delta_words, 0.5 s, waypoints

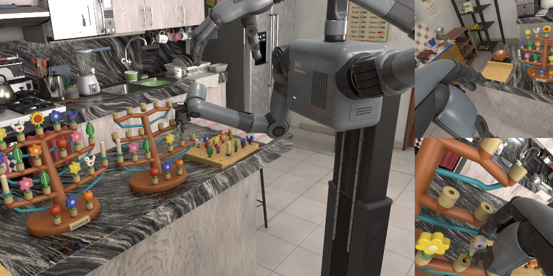R -128 526 1556, -10 99 11, -41 -14 90, 3, tips 16 33 124, 25 61 125, 6 44 67, -13 41 60. L 35 102 755, -10 94 33, 99 7 11, 96, tips 17 13 122, 29 -106 123, 6 -107 125, -18 -107 121. Base. Camera 743, -1 35 94, 100 3 0

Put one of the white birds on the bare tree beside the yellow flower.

R down 10 close 3t501506499i500495499m500500500r500500500 L right 0 B500500500
